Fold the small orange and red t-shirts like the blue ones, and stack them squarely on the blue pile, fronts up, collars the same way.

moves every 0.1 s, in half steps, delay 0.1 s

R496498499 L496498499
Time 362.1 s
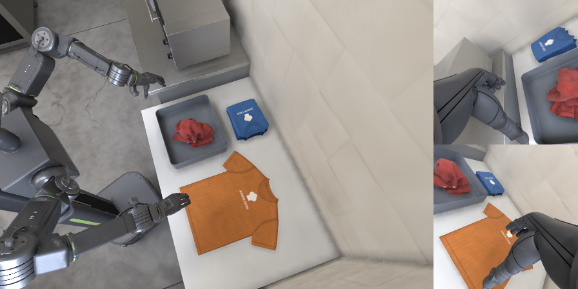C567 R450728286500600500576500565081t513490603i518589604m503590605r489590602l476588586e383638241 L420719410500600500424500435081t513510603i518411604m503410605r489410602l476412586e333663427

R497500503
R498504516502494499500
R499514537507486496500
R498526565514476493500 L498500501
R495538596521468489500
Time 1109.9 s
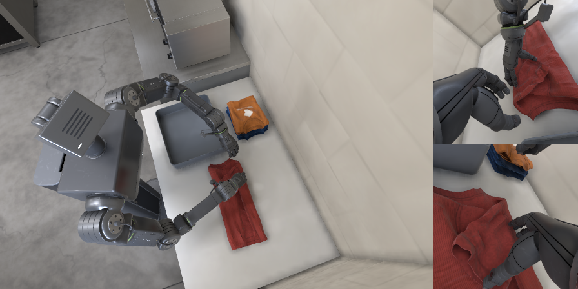C567 R509796323498600497561504579081t513490603i517597601m503601602r490589602l477586587e438748260 L501769356500600500436500577039t513486604i518435605m504434605r489434602l477433592e430726423

R494498492
R494500492
R494500492
R493500494500500502500
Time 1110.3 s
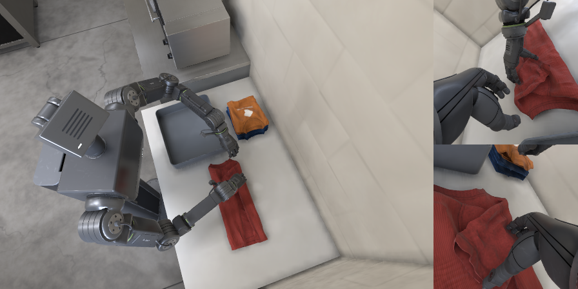C567 R508796322498600496561504579081t513490603i517589604m503590605r490590602l476587586e438748260 L501769356500600500436500577039t513486604i518435605m504434605r489434602l477433592e430726423

R493498494
R493498494
R491498494i501499501
R491498494
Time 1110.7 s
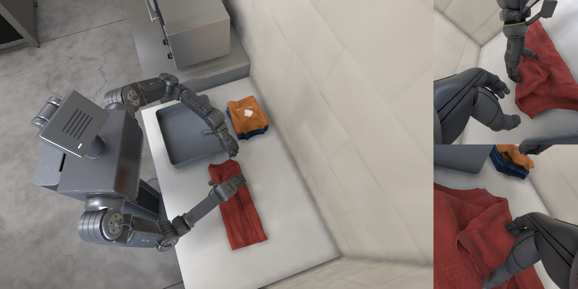C567 R507796322497600496560505579081t513490603i517590604m503590605r490590602l476588586e437749259 L501769356500600500436500577039t513486604i518435605m504434605r489434602l477433592e430726423

R491500494i501499500
R493500494
R493500494
R493498494i500502499
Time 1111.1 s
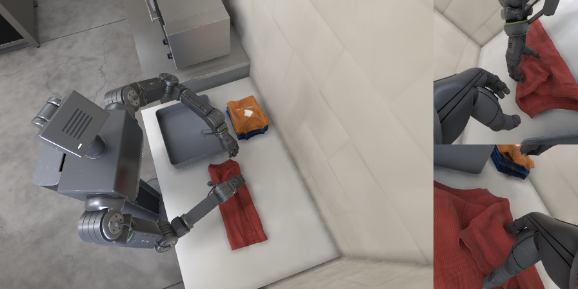C567 R506796321497600496560505579081t513490603i518587605m503590605r490590602l476588586e436749258 L501769356500600500436500577039t513486604i518435605m504434605r489434602l477433592e430726423

R491498494
R492498492498500500500i500504498
hold
R494500492i500505498
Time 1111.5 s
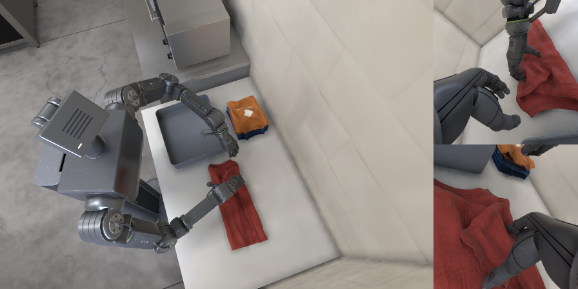C567 R505795320497600496560505579081t513490603i518586605m503590605r490590602l476588586e435749258 L501769356500600500436500577039t513486604i518435605m504434605r489434602l477433592e430726423

R493500494i500505498
R493500494500500502500i500505498
hold
Ri500504498
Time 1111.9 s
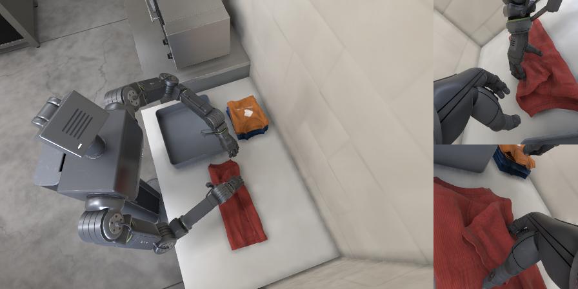C567 R505796319497600495560506579081t513490603i518588604m503590605r490590602l476588586e435749257 L501769356500600500436500577039t513486604i518435605m504434605r489434602l477433592e430726423

R497498497m500499501
hold
hold
Ri500502499
Ri500501500
Ri500501500
hold
hold
Rm501499500
hold
hold
hold
hold
hold
hold
hold
Rm499500500
hold
hold
hold
hold
hold
hold
Rm501499500
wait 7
Rm500500499
hold
hold
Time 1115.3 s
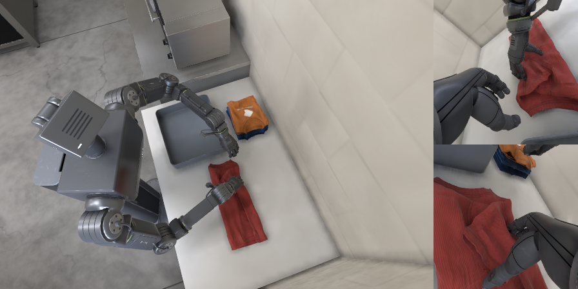C567 R504795319496600495560506579081t513490603i518589604m504590604r490590602l476588586e435749257 L501769356500600500436500577039t513486604i518435605m504434605r489434602l477433592e430726423

hold
Rm500500501
hold
R499488498 L500500500
R499472498502500499500 L504500499500502500500
R493448502505496497500 L510502500500504500500
R485426509507494496500e502498484 L514504501500506500500
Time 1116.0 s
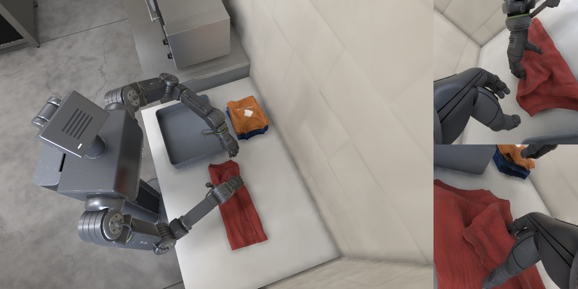C567 R504792319497600496560505580081t513490603i518589604m504590605r490590602l476588586e435749256 L501769356500600500437500578039t513486604i518435605m504434605r489434602l477433592e431726422

R481428510505492495500 L514504501
R484450506 L508502500500504500500
R491474502
hold
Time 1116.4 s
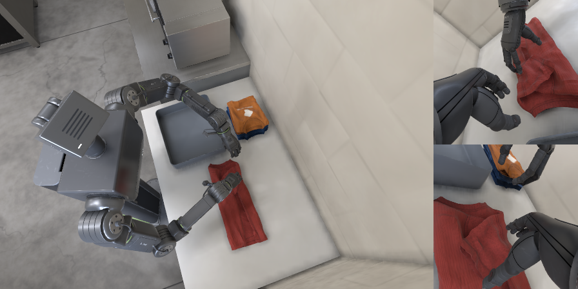C567 R502784321499600498558502582081t513490603i518589604m504590605r490590602l476588586e435749254 L503770357500600500439500579039t513486604i518435605m504434605r489434602l477433592e432726422

hold
hold
R496496501t500502501i500499500m500499500r500499500
R476480515502496499500t500510501i500494501m500494500r500493500l500496502 L502500499500502500500
R456462530505492497500t500516501i500489501m500488500r500488500l501491504e494500492 L508502500500504500500
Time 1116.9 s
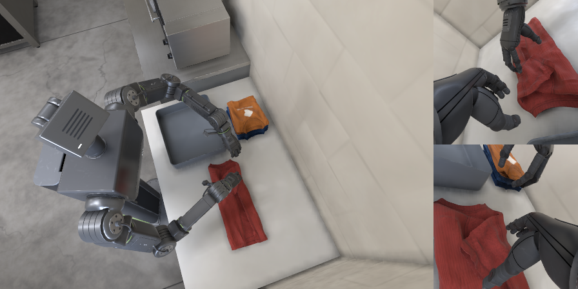C567 R502783321499600498558502582081t513490603i517588605m504590605r490590602l476588586e435749254 L503770357500600500439500579039t513486604i518435605m504434605r489434602l477433592e432726422

R433456547507486496500t500511501i500491500m500488500r500487500e493500486 L514504501500506500500
R419460554510482494500t500506500i500494499m500488500r500487500l500495503e486502488 L516504502
R410470558509482496500t500502499i500493499m500488500r500487500l500493502e476508498 L516504502500506498500
R408480558509482496500t500502498i500491499m500490500r500495500l500490502e468510506 L516504502500506498500
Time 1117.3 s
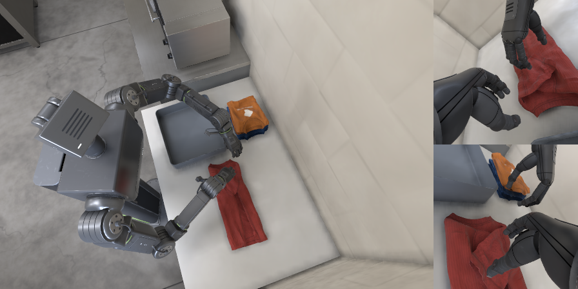C567 R494777327501600501553499585059t513504606i517576606m504576605r490575602l477579590e433749253 L505771357500600500441500581039t513486604i518435605m504434605r489434602l477433592e434726421

R420486550507484498500t500508499i500495500m500495500r500495500 L512504501
R435492540505488497500t500508500i500495500m500497500l500494500 L510502502500504500500
R459496525t500504500m500497500
Ri500498500m500499500l500499500 L502500499
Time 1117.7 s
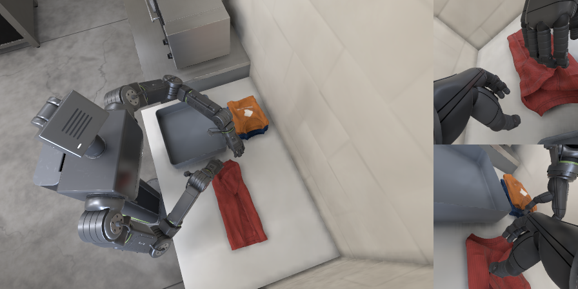C567 R481775336504600505545494589043t513511605i517567605m504566605r490566602l477568592e428751254 L508772358500600500443500582039t513486604i518435605m504434605r489434602l477433592e436726420

R491498504502498500500t500503500i500498500m500499500
Rt500512498i500494499m500497499
Rt500501500i501500500m500501500
Ri500502500
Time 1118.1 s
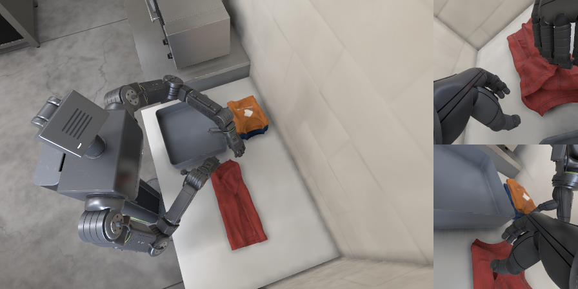C567 R479775337503600506544493590036t513515604i517564605m504564605r490566602l477568592e427751255 L508772357500600500444500583039t513486604i518435605m504434605r489434602l477433592e436726420

hold
R498500500i500501500 L496498501 B500500499
R497500503 L495498505500498500500 B500500497
R494500507500498500500 L493498511 B500499494
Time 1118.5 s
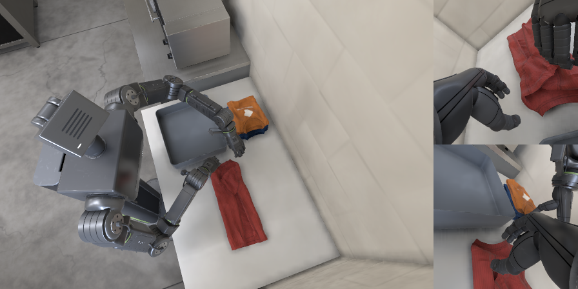C567 R479775337503600506544493590040t513513605i517565605m504566605r490566602l477568592e427751255 L508772357500600500444500583039t513486604i518435605m504434605r489434602l477433592e436726420

R493500513500496500500 L492498517500496500500 B501499491
R492498517500494500500 L488498522500494500500 B501499489
R491498520500492500500 L485500527502492500500 B501499486
R489498526500492500500 L483500535500492500500 B501499484
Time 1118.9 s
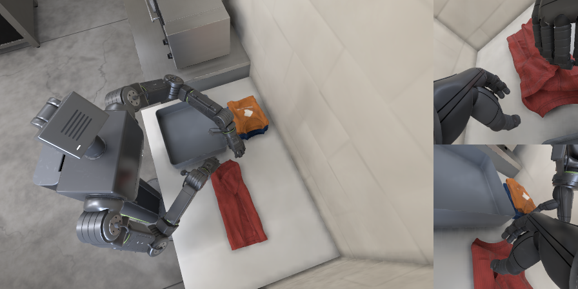C567 R479775336503600506544493589040t513513605i518565605m504566605r490566602l477568592e426751255 L508772357500600500444500583039t513486604i518435605m504434605r489434602l477433592e437725420

R487498530500492500500 L480498538500492500500 B501498482
R486498532500490500500 L479498542500490500500 B501498481
R486500534500490500500 L478498546500490500500 B502498479
R485498535500488500500 L476498548500488500500 B502498478
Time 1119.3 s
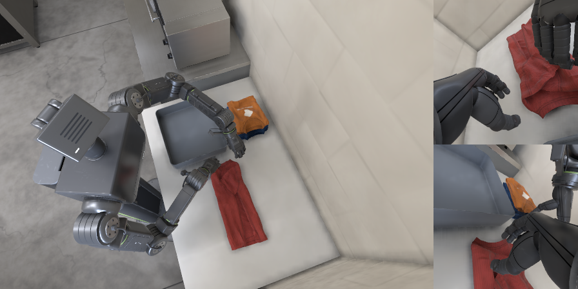C567 R479775336503600505545494589040t513513605i518565605m504566605r490566602l477568592e425751256 L508772356500600500444500583039t513486604i518435605m504434605r489434602l477433592e439722422

R486498542502488500500 L477500552500488500500 B502498477
R486500542500488500500 L474500555502488500500 B501498476
R483498543500488498500e517496525 L472500557502488500500 B502498475
R483498543500488498500 L472498557500486500500 B502498475
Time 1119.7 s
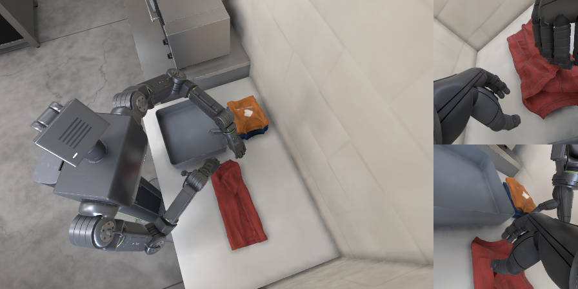C567 R479775336503600505545494589040t513513605i518565605m504566605r490566602l477568592e423751257 L509772356500600500445500583039t513486604i518435605m504434605r489434602l477433592e441717424

R483498543502486500500 L474498557500486500500 B502498475
R483498543502486500500 L476498556500486500500 B501498475
R483500543500486500500 L474498555500488500500 B501498475
R481498543500488500500 L474498555500488500500 B502498476
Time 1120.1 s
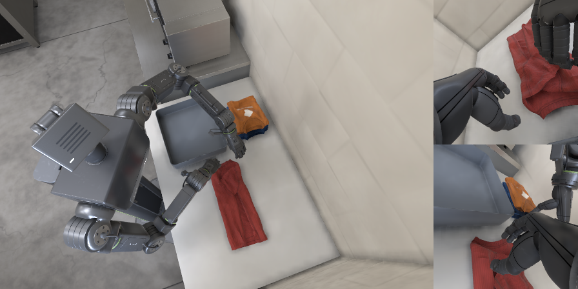C567 R480775336503600506545494589040t513513605i518565605m504566605r490566602l477568592e423750257 L509772356500600500444500583039t513486604i518435605m504434605r489434602l477433592e444712425

R484500541500488500500 L475498553500488500500 B502498478
R485498537500488500500 L477498550500488500500 B502498479
R485500535500490500500 L478498546502490500500 B501498480
R486498532500490498500 L479498542502490500500 B501498482
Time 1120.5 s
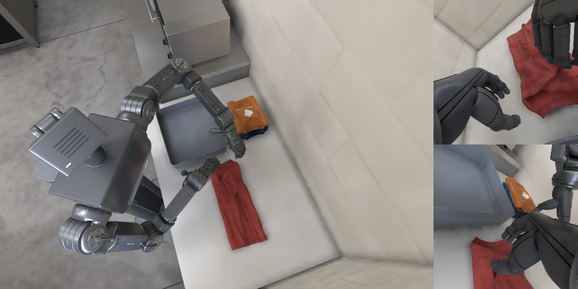C567 R480775336503600506545494589040t513513605i518565605m504566605r490566602l477568592e421750259 L509772356500600500444500583039t513486604i518435605m504434605r489434602l477433592e448704426

R487498530500492498500 L480498538502492500500 B501498484
R488498526500492500500 L484498533500492500500 B501499486
R491498520500494500500 L487498528500494500500 B501499488
R494498517502494500500 L488500522500494500500 B501499491
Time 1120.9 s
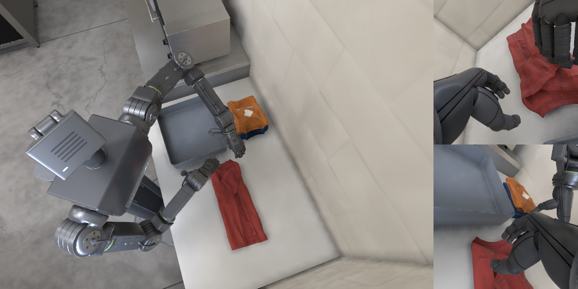C567 R479775336503600505545494589040t513513605i518565605m504566605r490566602l477568592e420749260 L509772356500600500444500583039t513486604i518435605m504434605r489434602l477433592e453694426

R495498513 L490498516 B501499494
R494500507 L491498510 B500500496
R495498505500498500500
hold
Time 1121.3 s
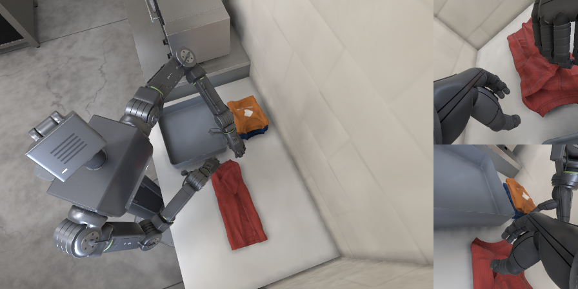C567 R479775336503600506544493589040t513513605i518565605m504566605r490566602l477568592e420749260 L509772357500600500444500583039t513486604i518435605m504434605r489434602l477433592e455691425

hold
hold
R499500498
hold
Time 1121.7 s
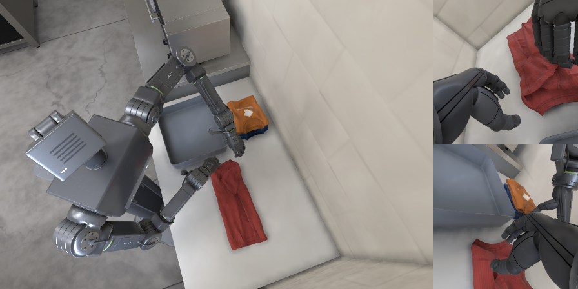C567 R479775337503600506544493590040t513513605i518565605m504566605r490566602l477568592e420749260 L508772357500600500444500583039t513486604i518435605m504434605r489434602l477433592e455690425

hold
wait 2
Le489514502
Le479530501
Le463552501
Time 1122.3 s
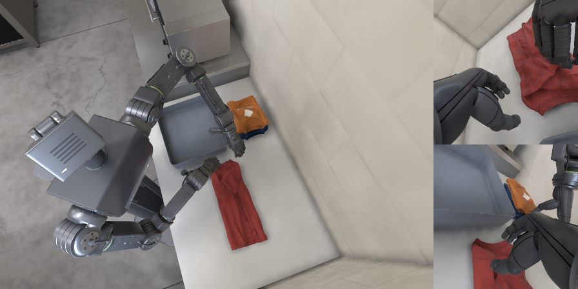C567 R479775337503600506544493590040t513513605i518565605m504566605r490566602l477568592e420749260 L508772357500600500444500583039t513486604i518435605m504434605r489434602l477433592e454691426

Le449572498
Le437592489
L498498500e429608479
Le425620463
